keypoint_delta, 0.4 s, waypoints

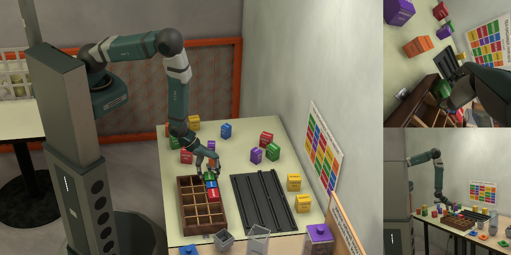R 49 1288 1385, 4 92 -40, 99 1 11, 28, tips 16 17 125, 15 76 125, 6 43 70. Base. Camera 1356, -1 60 80, 100 2 0

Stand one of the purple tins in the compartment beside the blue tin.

R514464505506517545515505528t499498500i500502500m500500504 B500500500
